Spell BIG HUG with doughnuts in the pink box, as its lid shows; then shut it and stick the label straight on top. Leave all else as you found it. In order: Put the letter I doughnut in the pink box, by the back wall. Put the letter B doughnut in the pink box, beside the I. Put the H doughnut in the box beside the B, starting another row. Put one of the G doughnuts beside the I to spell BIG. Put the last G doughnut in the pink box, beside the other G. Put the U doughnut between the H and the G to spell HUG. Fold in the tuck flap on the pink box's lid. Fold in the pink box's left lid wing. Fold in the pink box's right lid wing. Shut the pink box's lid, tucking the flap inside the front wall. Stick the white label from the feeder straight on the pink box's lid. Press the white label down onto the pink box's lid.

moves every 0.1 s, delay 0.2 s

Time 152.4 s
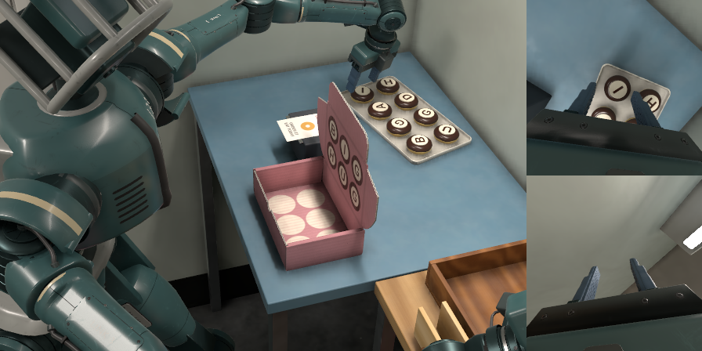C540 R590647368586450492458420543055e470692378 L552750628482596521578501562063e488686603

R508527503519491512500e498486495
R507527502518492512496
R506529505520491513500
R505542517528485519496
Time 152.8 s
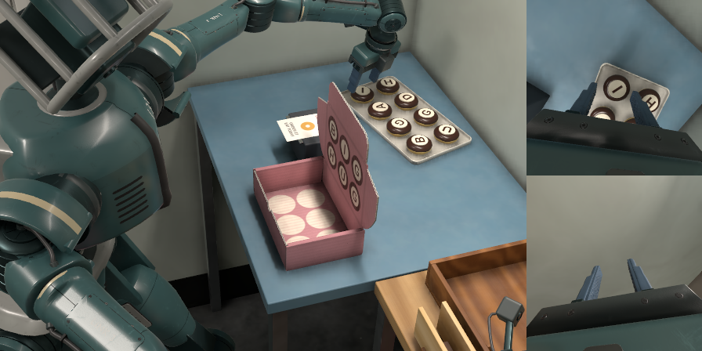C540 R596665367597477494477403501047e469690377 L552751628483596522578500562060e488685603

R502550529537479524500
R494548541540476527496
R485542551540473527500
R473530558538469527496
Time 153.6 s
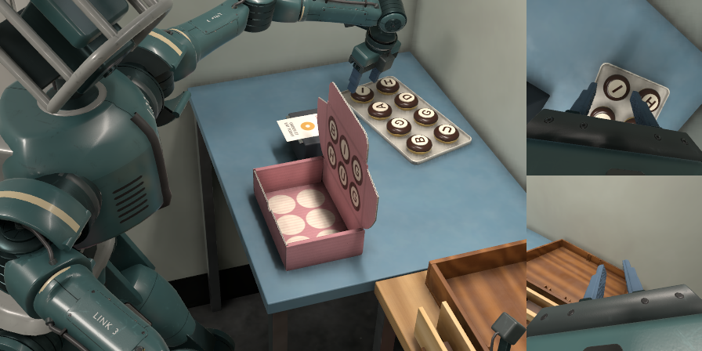C540 R588694396580519556558453434031e470690378 L552751628483596522578500562060e489685603

R444485532520466513500e507510511
R457487519514475508497e505508508
R471491511509483505500e503506507
R485495505504491502500e502504505
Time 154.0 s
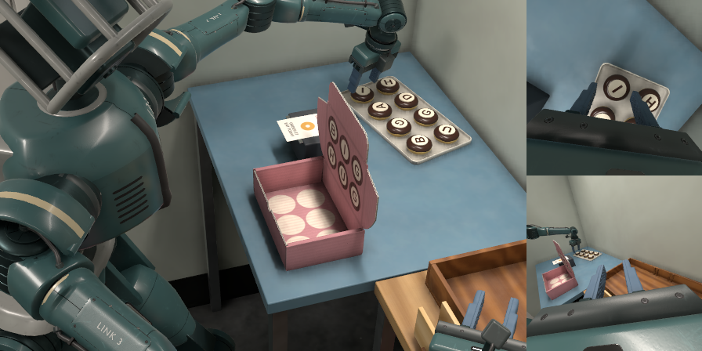C540 R565690415537506593593494463031e472696382 L552751628483596522578500562060e488685603

Re501501503
hold
hold
hold
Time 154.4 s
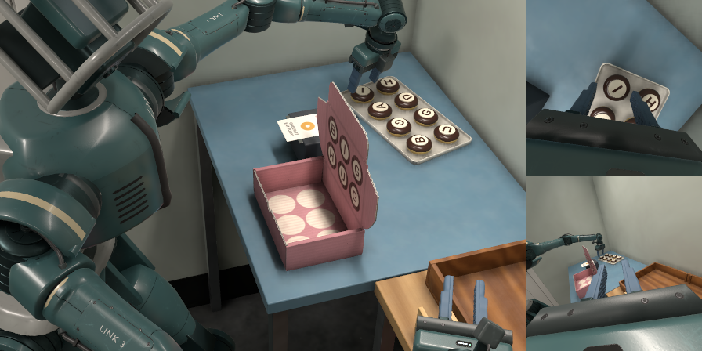C540 R557687418522500598598500478028e473698383 L552751628483596522578500562060e488685603

hold
L503506501
L506511502500500500497
L505515503
L502515503500499500500
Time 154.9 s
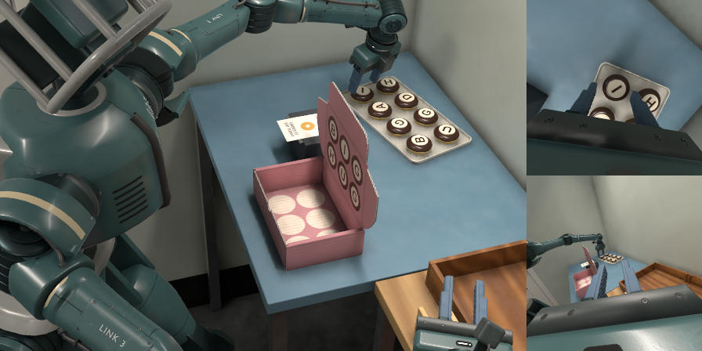C540 R557687417522500598598500478028e473698384 L553752628483596522578500562060e489685603

L499515503
L498513503
hold
L500502501
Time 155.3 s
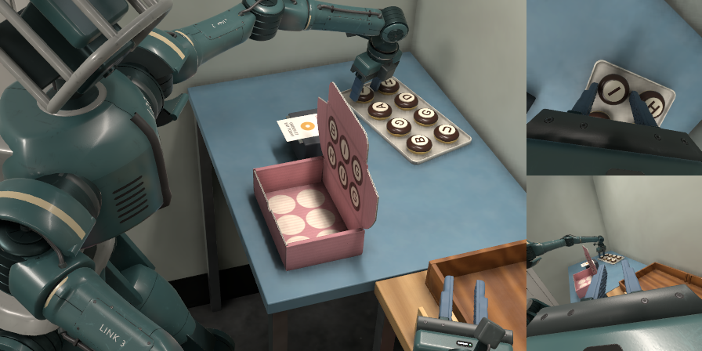C540 R557687418522500598598500478028e473697384 L553758630482596522578500563057e492688600

L500500500
L500500500500500500497
L500500500500500500496
hold
hold
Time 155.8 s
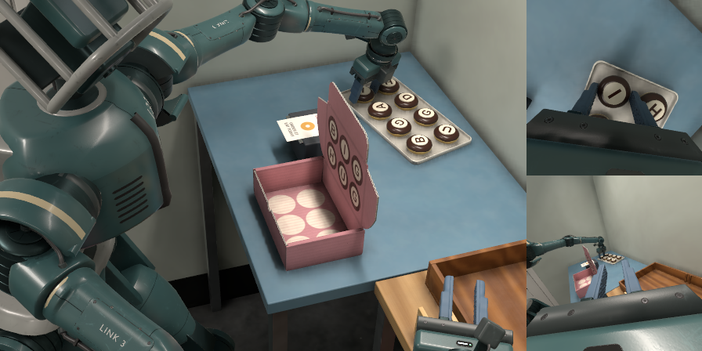C540 R557687418522500598598500478028e473697384 L553759630482596522578500563055e492689600

hold
L500500500500500500497
L500500500500500500496
hold
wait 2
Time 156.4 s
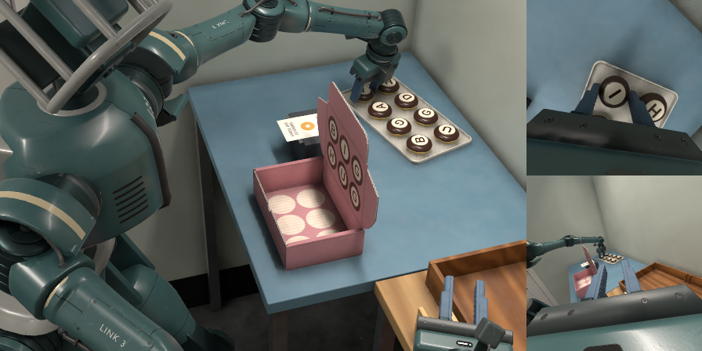C540 R557687418522500598598500478028e473697384 L553759630482596522578500563051e492689600

L500492500
L499483499500501500500
L493473494499505500500
L485468487497509501500
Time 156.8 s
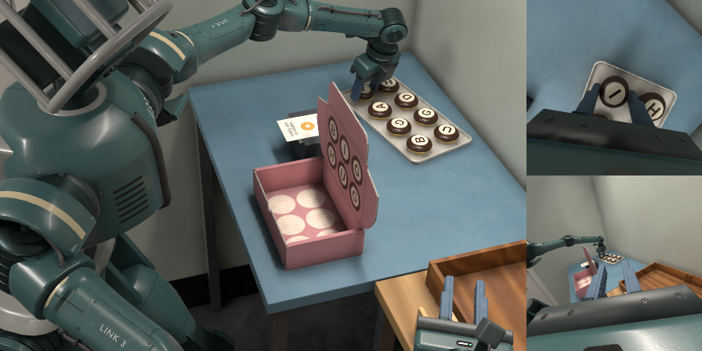C540 R557687418522500598598500478028e473698384 L553757630482596522578500563050e492689600

L474471478496515502500
L466479471495519503500
L459483465494521502500
L457483462493520501500
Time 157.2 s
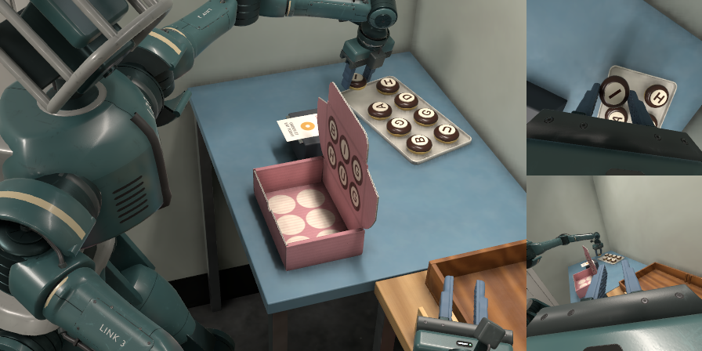C540 R557687417522500598598500478028e473697384 L545746623485597521587503549050e482684608

L455482459492518501500
L456482457492516501500
L457483456492515501500e467505506
L458483453493514501500e471507504
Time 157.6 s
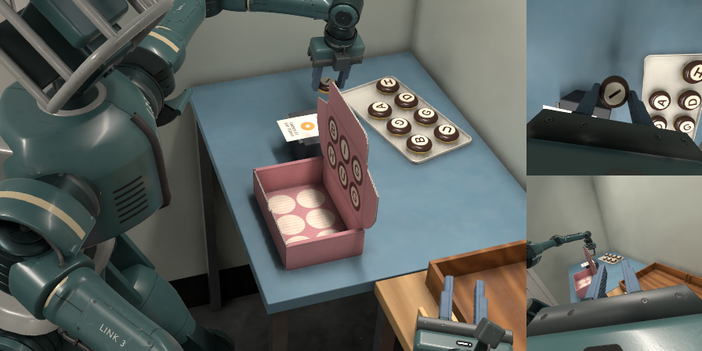C540 R557687418522500598598500478028e473697384 L527738608489598516597507523050e462684616

L460484451493514502500e479505503
R500500500 L463486449494514502500e488503501
L468490447495514502500e500502499
L473493443496514502500
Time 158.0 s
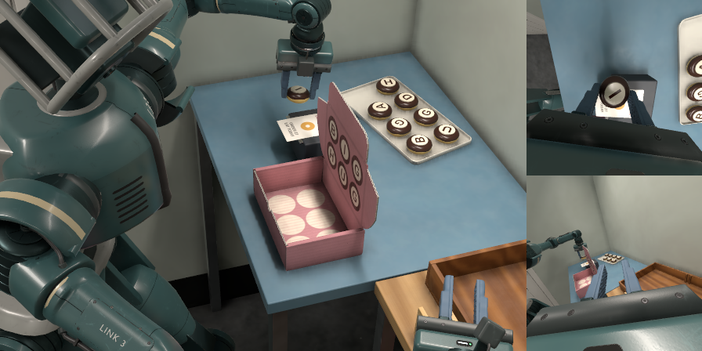C540 R557687418522500598598500478028e473697384 L510731589491599510600509501050e450686619

L482499441498514501500
L492505439500514500500
L503511438501514499500
L513515441503513497500
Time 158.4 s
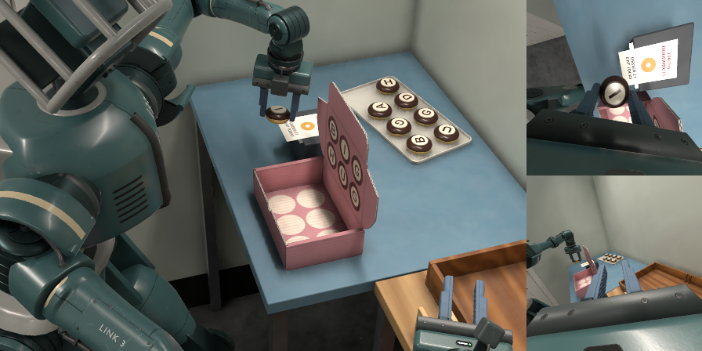C540 R557687418522500598598500478028e473698384 L499729566492599509598509481050e454686618

L521518443505512496500
L527520444506512494500e574492454
L530519449506511493500e564495449
L530516457506509492500e550496450
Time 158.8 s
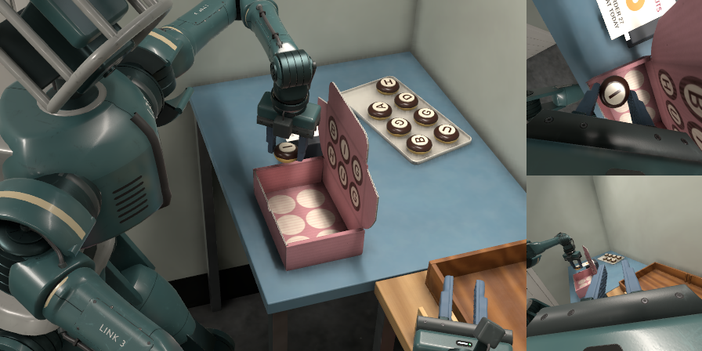C540 R557687418522500598598500478028e473698384 L505736542499599516593507464050e481681608

L524513466505507493500e536500459
L518509476504505495500
L510504487502503497500
L504502495
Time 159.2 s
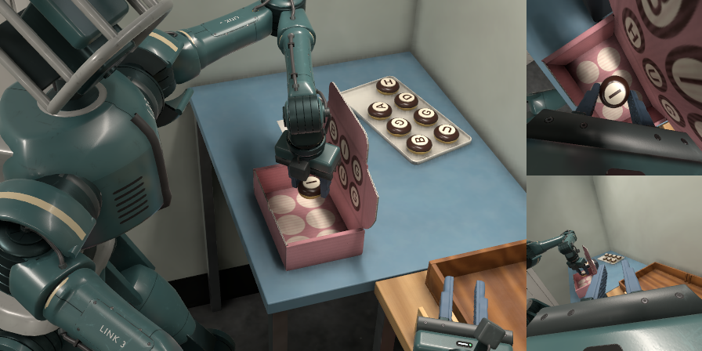C540 R557687417522500598598500478028e473698384 L516742525511597524588501453050e503680588

hold
hold
L502506501500499500500
L504513503
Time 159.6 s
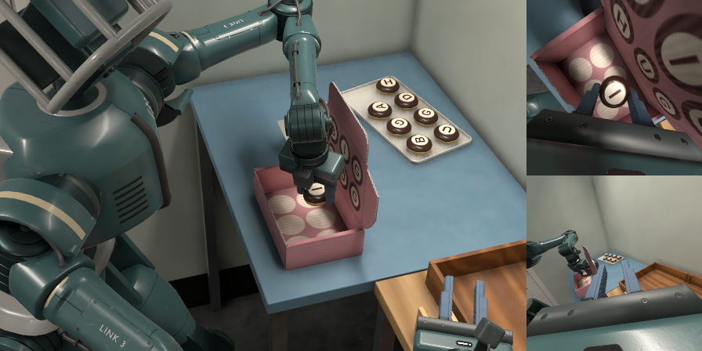C540 R557687418522500598598500478028e473698384 L517742523513596524587500451050e506680584

L505522506500499500500
L505528507
L505530508
L504526507
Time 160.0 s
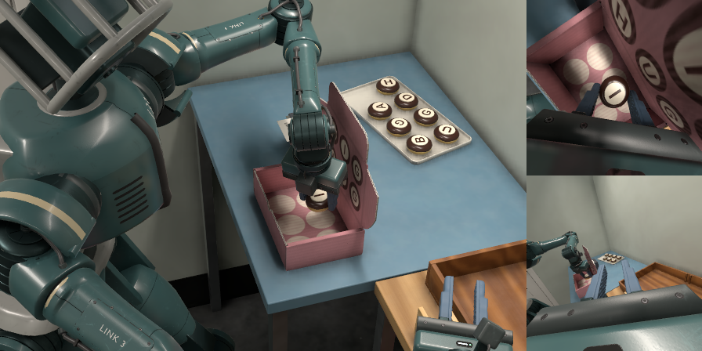C540 R557687418522500598598500478028e473698384 L519749524513596524588500452050e506682584

L502520505
L501515504
L501508502
hold
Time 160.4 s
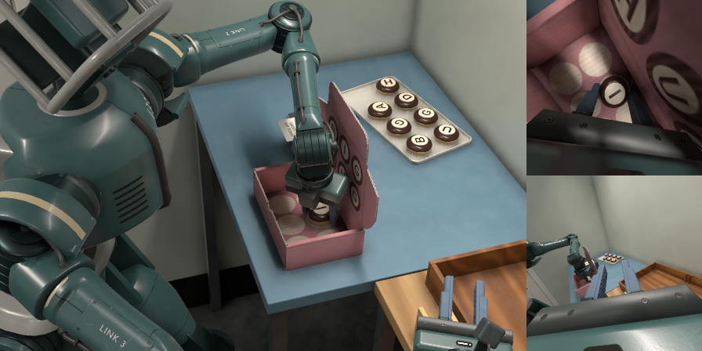C540 R557687418522500598598500478028e473698384 L520759527513596524588500452050e505687586

hold
hold
L500501501500500500510
hold
L500500500
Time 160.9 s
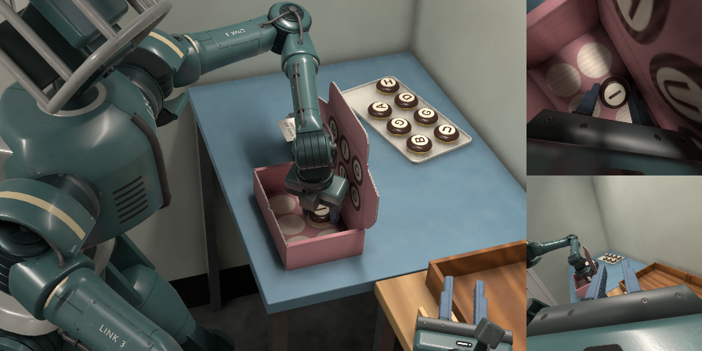C540 R557687418522500598598500478028e473698384 L521760527513596524588500453050e505688586

hold
L500498499
L499491497
L498482495e502491498
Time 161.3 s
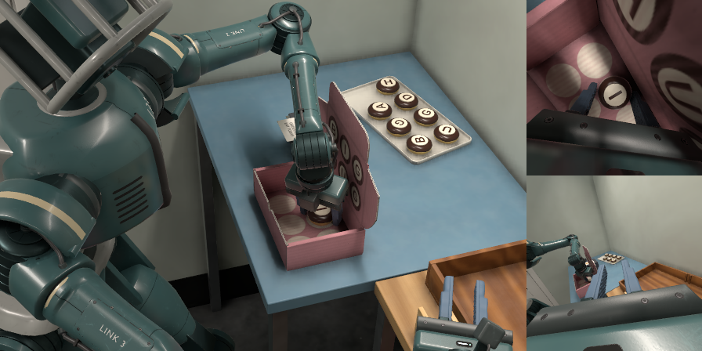C540 R557687418522500598598500478028e473698384 L521760527513596524588500453060e505688586

L496471492e504484496
L494463492
L488461501498500503500
L482465515496501505500
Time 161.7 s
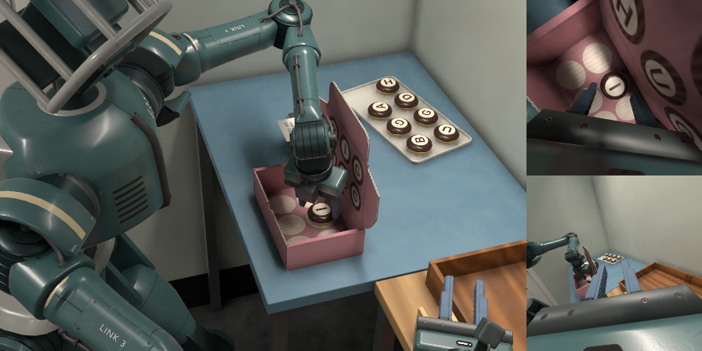C540 R557687418522500598598500478028e473698384 L519751525513596524588500453060e506685585

L474476533493503507500
L469486547491504509500
L468492555490504509500
L470493557489504508500
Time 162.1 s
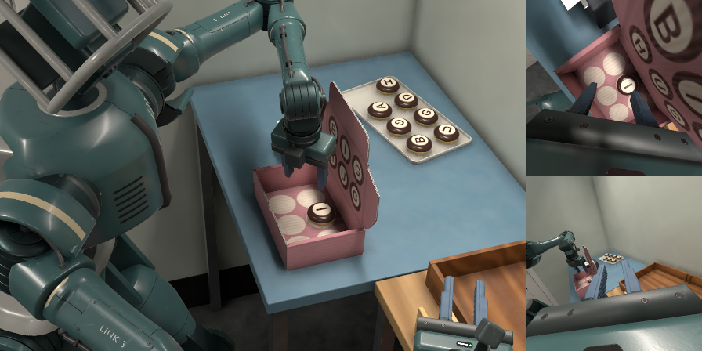C540 R557687417522500598598500478028e473698384 L511739534507598517586503450060e498680595

L475493558489503507500
L483493559489502505500
L497493560490501503500e428513511
L512492557490500500500e455512502
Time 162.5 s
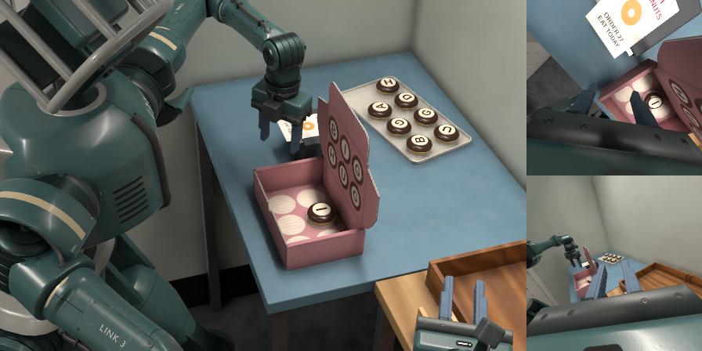C540 R557687418522500598598500478028e473698384 L500736557497600502583503445060e462684616

L531494549492499499500
L546497539495499498500
L557503525499501499500
L563508514502502500500
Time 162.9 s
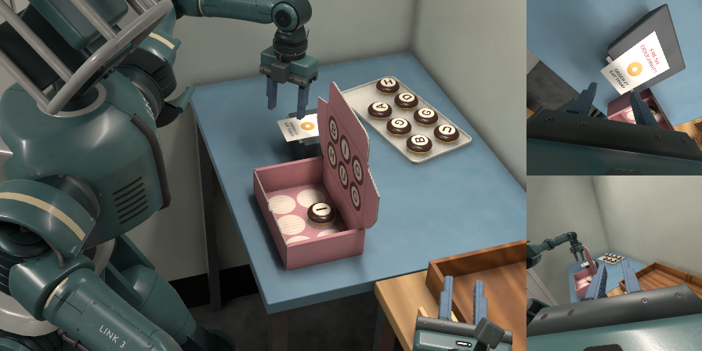C540 R557687418522500598598500478028e473698384 L507733579497599488584496445060e442688619

L565512505503503501500
L565515499503503501500
L564517496503504501500e563492475
L565518495503504500500e563492469
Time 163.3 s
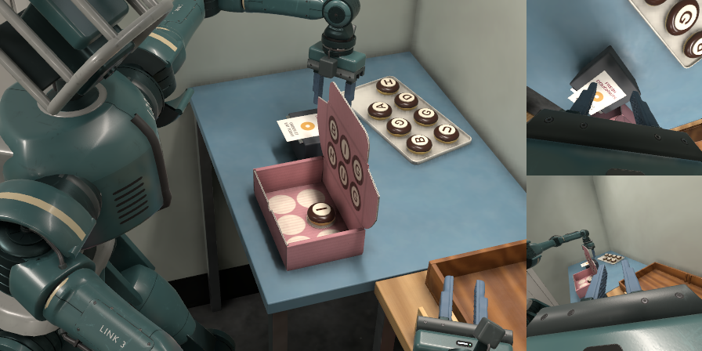C540 R557687418522500598598500478028e473698384 L533736584495599489582497442060e461685616

L565518496502504500500
L564518497502504499500
L557517497501505499500
L549515498501505499500
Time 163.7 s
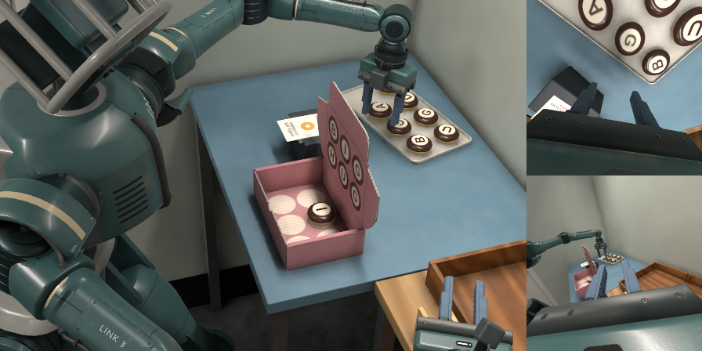C540 R557687418522500598598500478028e473698384 L559743583493599491578500438060e486682605

L538512498501504499500
L529510498501503500500
L518507499501502500500
L508504498
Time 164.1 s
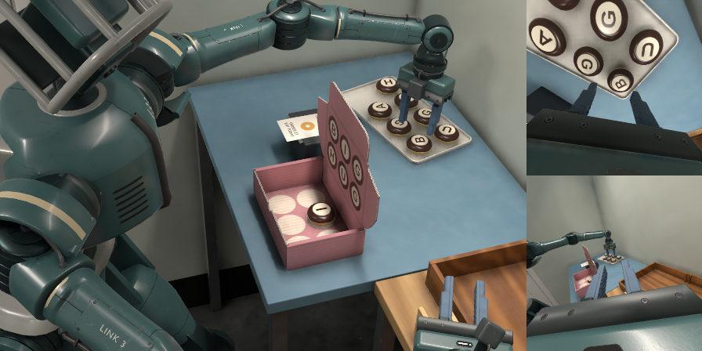C540 R557687418522500598598500478028e473698384 L577748583493599491575499433060e505685586

hold
hold
L500502499
L498509497499500501500
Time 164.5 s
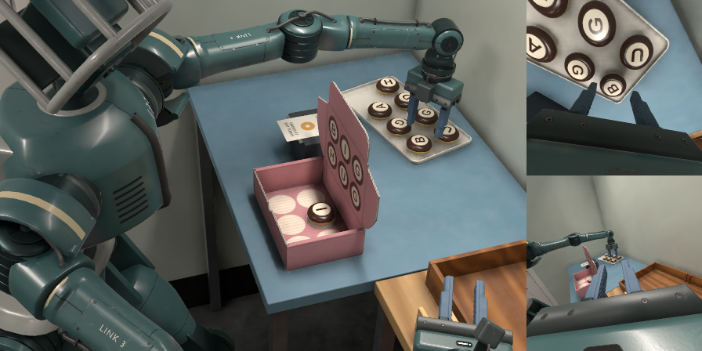C540 R557687418522500598598500478028e473698384 L580750582493599492574500432060e510688577

L496516496498499502497
L496519496
L497518497499500501500
L497511499
